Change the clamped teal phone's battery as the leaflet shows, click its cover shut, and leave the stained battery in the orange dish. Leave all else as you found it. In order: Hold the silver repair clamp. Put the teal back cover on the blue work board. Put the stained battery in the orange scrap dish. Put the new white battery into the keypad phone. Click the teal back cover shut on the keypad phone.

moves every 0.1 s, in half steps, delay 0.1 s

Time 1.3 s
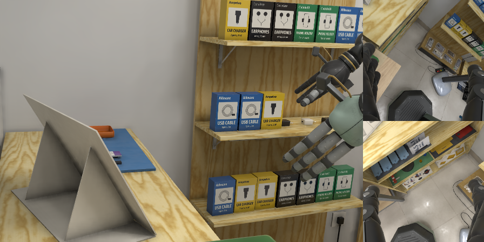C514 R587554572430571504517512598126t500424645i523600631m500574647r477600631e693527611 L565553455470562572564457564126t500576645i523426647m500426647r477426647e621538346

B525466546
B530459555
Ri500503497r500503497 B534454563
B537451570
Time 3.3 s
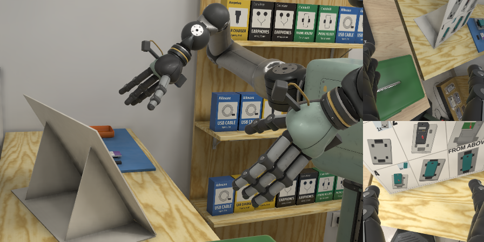C514 R473554536442571460453511588126t500424645i523600631m500574647r477600631e531527631 L528553430432562539511457589126t500576645i523426647m500426647r477426647e641538379

B499443501
B499440501
B499438501
B499441501
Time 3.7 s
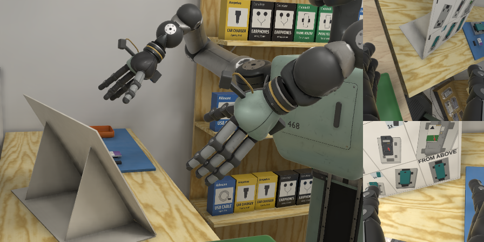C514 R455554557443571459453512587126t500424645i523600631m500574647r477600631e515527649 L511553451432562538511457590126t500576645i523426647m500426647r477426647e625538398

B499444501
B499451501
B499459500
B500472500
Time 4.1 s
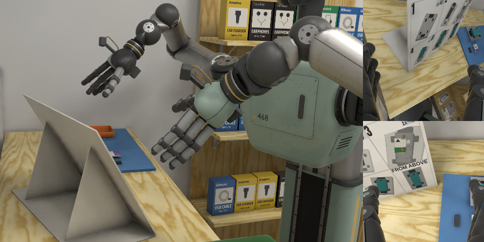C514 R440555574443572459453512587126t500424645i523601631m500574647r477601631e499527667 L495553468432563538510457590126t500576645i523426647m500426647r477426647e610538416

B500484500
hold
hold
hold
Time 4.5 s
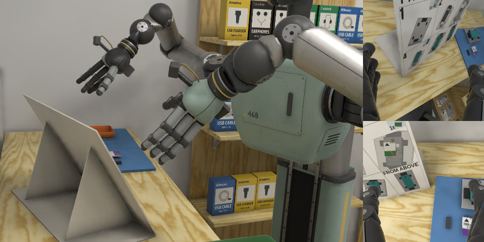C514 R436554578443572459453512587126t500424645i523601631m500574647r477601631e493527673 L492553472432562538511457590126t500576645i523426647m500426647r477426647e605538422

hold
hold
hold
hold
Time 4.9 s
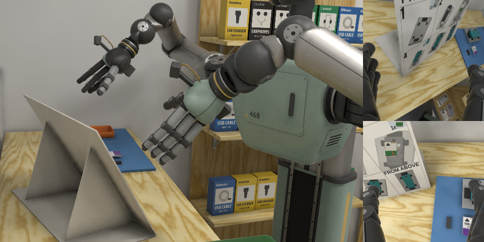C514 R436554578443572459453512587126t500424645i523601631m500574647r477601631e494527673 L492553472432562538511457590126t500576645i523426647m500426647r477426647e605538422

hold
R501504504491514491500t500501500i500502498m500499500r500502498e512484502
R496510512483528481500t500505500m500495500e530462505
R493516519476542472500t500508500m500492500e542444505
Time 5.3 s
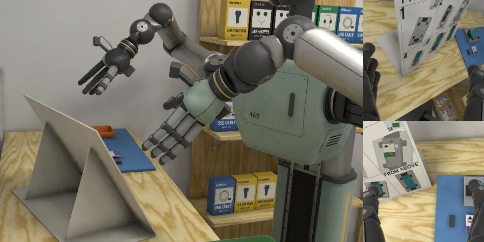C514 R436555579444573460460518590126t500425645i523600631m500573647r477600631e495525674 L492553472432562538511457590126t500576645i523426647m500426647r477426647e605538422

R491520521471552467500t500510500m500490500e529452498
R488522522469558465500t500510500m500490500
R488522522469558467500t500509500m500490500
R488522522471560467500t500507499m500490499e495490493
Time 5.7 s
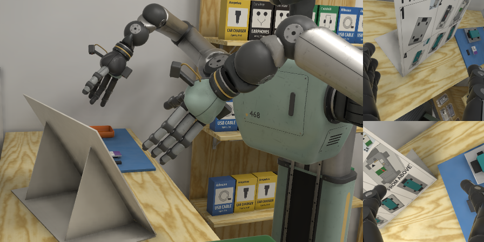C514 R433560583447578465504543590106t500437646i523600632m500560647r477600632e501517674 L492553472432562538511457590126t500576645i523426647m500426647r477426647e605538422

R488522522471562467500t500506499m500489499e504472490
R490522523472564469500t500506500m500489500
R490520523474564472500t500507500m500489497
R489522520474564472500t500508500m500489492e487492492
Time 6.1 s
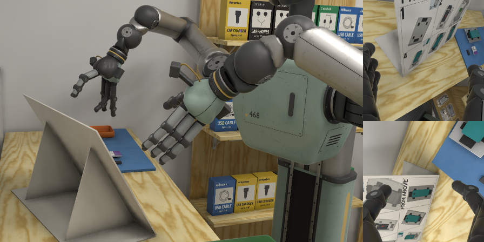C514 R431565588451582471548553570088t500443645i523600632m500549646r477600632e501513673 L492553472432562538511457590126t500576645i523426647m500426647r477426647e605538422

R488524522476564472500t500509500m500495496e496474487
R488522524478566474500t500509498m500496494e492480489
R490520523477568476500t500509495
R491520521479568478500t500509491m500498496e486482486
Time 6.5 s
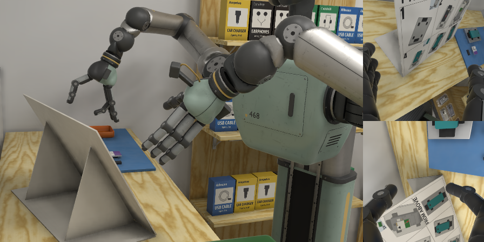C514 R427571593457587478586548520067t500453644i523600632m500538639r477600632e500510671 L492553472432562538511457590126t500576645i523426647m500426647r477426647e605538422

R488522522479570478500t500507496m500495497e489474482
R488522522481570481500t500510502i500500499m500484495r500500499
R490522523482570483500t500500498i500503497m500501500r500503497e482486483
R490522523482570483500t500502498i500503497m500500501r500503497e487478482
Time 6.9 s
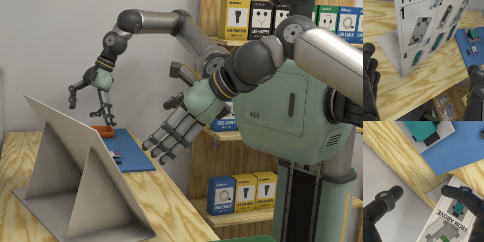C514 R425575598460591485590535473052t500462640i523599632m500531635r477599632e497507668 L492553472432562538511457590126t500576645i523426647m500426647r477426647e605538422

R490522523482572485500t500497497i500502498m500509502r500502498e480488483
R488522522484572487500t500498497i500502498m500505501r500502498e478494484
R488524522486572488500e481484479
R490522523485572490500t500499498i500503498r500503498e479488478
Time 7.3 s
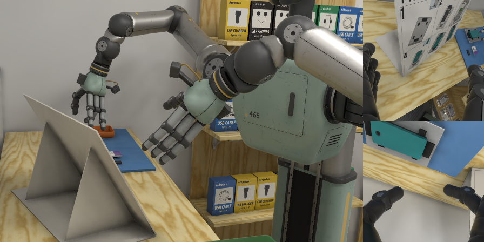C514 R422581603465593493565519426054t500463637i523597634m500535637r477597634e493504664 L492553472432562538511457590126t500576645i523426647m500426647r477426647e605538422

R491522521485574492500e476498484
R490522523485574492500i500504497r500504497e479488478
R488522524485574490500i500504496r500504496e477494478
R488520522486572488500e474512488
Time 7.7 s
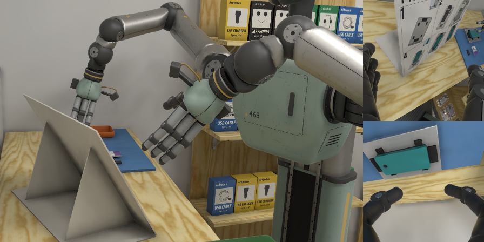C514 R419587609471596501510504401057t500462635i523600631m500536637r477600631e490501660 L492553472432562538511457590126t500576645i523426647m500426647r477426647e605538422

R489522520482572485500i500503497r500503497e476508486
R488522522484572485500e478498482
R490522525486572486500e476508486
R490520523488572486500e476514488
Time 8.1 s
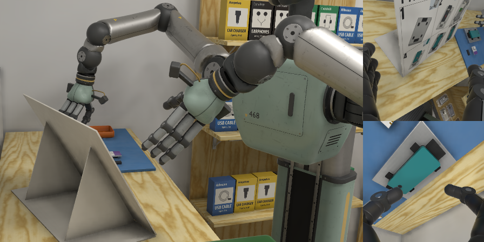C514 R416591613481598502463495407057t500462635i523599632m500536637r477599632e485502657 L492553472432562538511457590126t500576645i523426647m500426647r477426647e605538422

R490520523490572484500e475504480
R488522522492572485500i500504496r500504496e471510479
R489520520494568485500e471510479
R493516517496556487500e479500478
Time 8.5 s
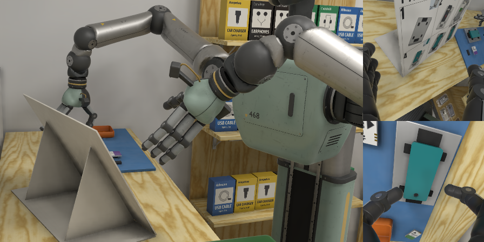C514 R413597618495600501416496446057t500462635i523600632m500536637r477600632e480504654 L492553472432562538511457590126t500576645i523426647m500426647r477426647e605538422

R496508514497540491500e484498483
R501504508501520496500
hold
R504498499500500502500
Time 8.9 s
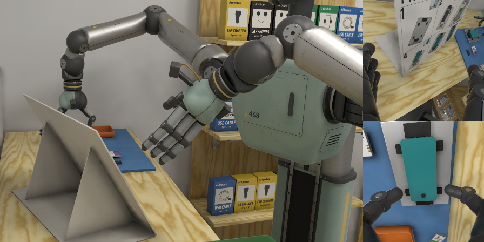C514 R412600621501600500405501469057t500462635i523600632m500536637r477600632e476505651 L492553472432562538511457590126t500576645i523426647m500426647r477426647e605538422

hold
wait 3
R504496501
R506494501
hold
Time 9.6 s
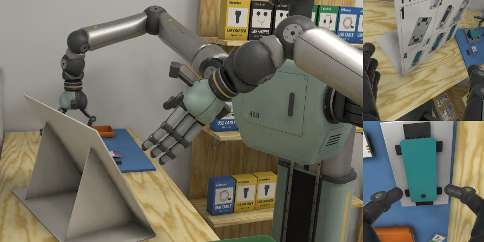C514 R412599620500600500405500468057t500462635i523600632m500536637r477600632e476505651 L492553472432562538511457590126t500576645i523426647m500426647r477426647e605538422

hold
R502498500
hold
R504506499
R507518495
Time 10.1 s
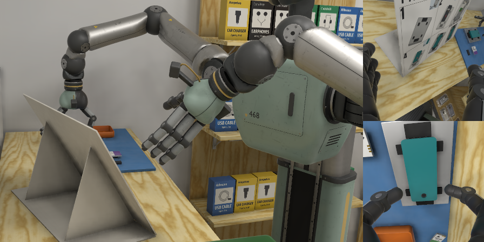C514 R412599620500600500405500468057t500462635i523600632m500536637r477600632e477505651 L492553472432562538511457590126t500576645i523426647m500426647r477426647e605538422

R507528493
R507530495
R507526497
R506522499
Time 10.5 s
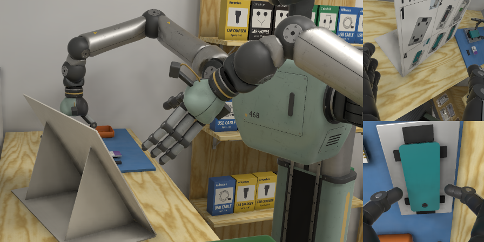C514 R413606619500600500405500469057t500462635i523600632m500536637r477600632e475508652 L492553472432562538511457590126t500576645i523426647m500426647r477426647e605538422

R504520501
R502516500
R502514500
R502514498
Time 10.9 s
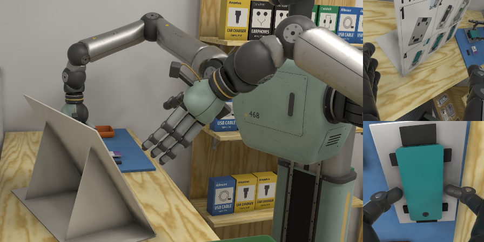C514 R413610619500600500405500468057t500462635i523600632m500536637r477600632e474511653 L492553472432562538511457590126t500576645i523426647m500426647r477426647e605538422

R504510499
R504504501
hold
hold
Rt500503496i500503497m500496496r500503497
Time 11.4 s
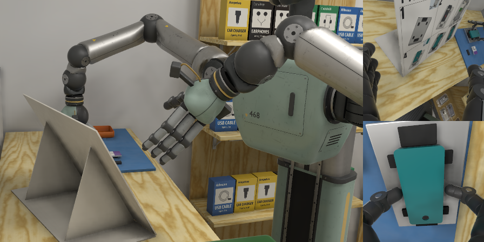C514 R413611619500600500405500468057t500462634i523600632m500537636r477600632e474512653 L492553472432562538511457590126t500576645i523426647m500426647r477426647e605538422

R504500501t500505494m500495494
Rt500505495m500495495
R502496500500500500500t500503498m500501500
Rt500506502i500502498m500488498r500502498
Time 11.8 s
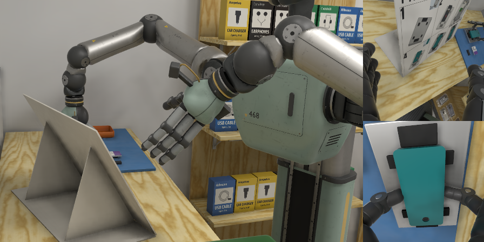C514 R413612619500600500405500468050t500465630i523599632m500533632r477599632e474512653 L492553472432563538511457590126t500576645i523426647m500426647r477426647e605538422

Rt500515499i500499501m500475491r500499501
Rt500522495i500496503m500467484r500496503
Ri500494504r500494504
Rt500521490i500494504m500469482r500494504
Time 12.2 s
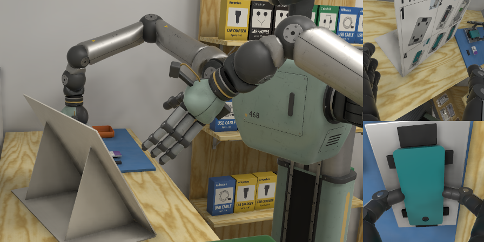C514 R413612619500600500405500468046t500467632i523596635m500531632r477596635e474512653 L492553472432562538511457590126t500576645i523426647m500426647r477426647e605538422

Rt500521490i500493504r500493504
R504490501i500493504r500493504
R504484501t500520491i500493504m500471483r500493504
R504476501i500493504r500493504
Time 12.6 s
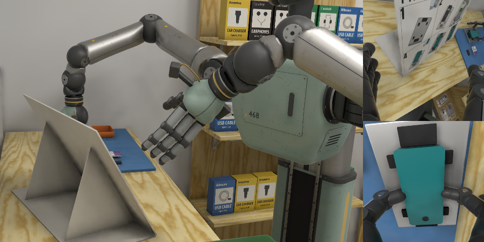C514 R413612619500600500405500468044t500468632i523587640m500530632r477587640e474512653 L492553472432563538511457590126t500576645i523426647m500426647r477426647e605538422

R504468499i500493504r500493504
R504464499t500521486i500493503m500469481r500493503
R504476501i500495502m500470484r500495502
R502482502
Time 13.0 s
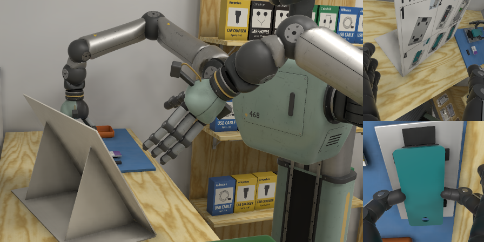C514 R413606619500600500405500468044t500468630i523579644m500529630r477579644e475509653 L493553472432562538511457590126t500576645i523426647m500426647r477426647e605538422

R500482502
R502486500t500520490
hold
hold
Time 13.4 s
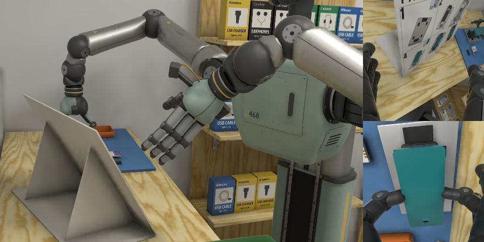C514 R413604619500600500405500468045t500467629i523578645m500530631r477578645e476508652 L492553472432563538511457590126t500576645i523426647m500426647r477426647e605538422

hold
R511500508503502507500t500519491m500471486
R520502515504506515500t500516493i500499501m500476490r500499501
R531502523504512525500t500513495m500480493e551488538
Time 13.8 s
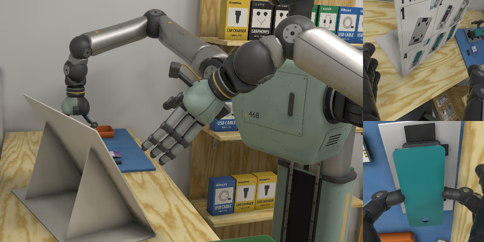C514 R414604620497600501405497470046t500467629i523578645m500530631r477578645e477508653 L492553472432562538511457590126t500576645i523426647m500426647r477426647e605538422

R538504530508516530500t500511496m500483494
R548504540506520527500t500510496m500484495
R555504549503524523500t500509497m500485495
R565504563502530514500t500508497m500486495
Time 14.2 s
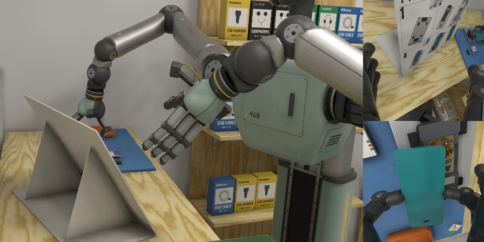C514 R421605627479598506404481480047t500467629i523577646m500531632r477577646e490504662 L492553472432562538511457590126t500576645i523426647m500426647r477426647e605538422

R572504570499534506500m500487496
R570508572497534495500t500507498i500501499r500501499
R564516567496530487500m500488496
R554528555495526483500
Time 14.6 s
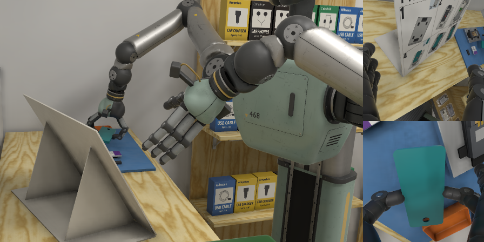C514 R435607641476597511403476504047t500467629i523577646m500532632r477577646e505498666 L492553472432562538511457590126t500576645i523426647m500426647r477426647e605538422

R542536543497522483500
R525534524498512488500
R511528510t500506498
R504516501
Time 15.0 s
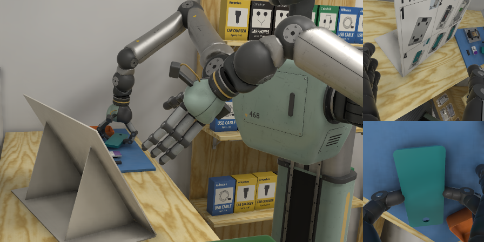C514 R444614651489599511403487519047t500467629i523578645m500532632r477578645e507499668 L492553472432562538511457590126t500576645i523426647m500426647r477426647e605538422

Rm500489496
Ri500499501
hold
Rt500505499m500491498
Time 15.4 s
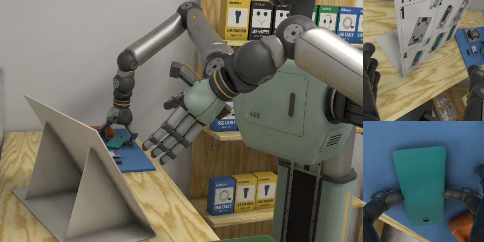C514 R444616651489599511403487520048t500467629i523579644m500532632r477578645e506500668 L492553472432562538511457590126t500576645i523426647m500426647r477426647e605538422

Rt500502500i500499500m500497500
R502498500t500500501i500500499m500500501
R502496500t500499501m500500501
R502490500m500500502
R502482500t500499501m500500502
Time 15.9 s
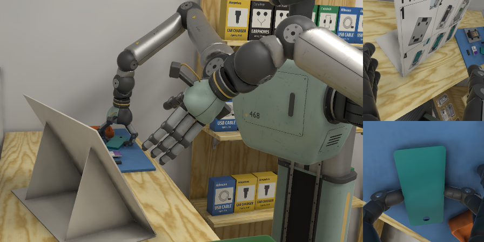C514 R444616651489599511403487519050t500466629i523579644m500534633r477578645e506500668 L492553472432562538511457590126t500576645i523426647m500426647r477426647e605538422

R502476500t500498503i500500501m500501503
R502476498m500501503
R502478498
R502486500t500500501i500510495m500501500r500511495
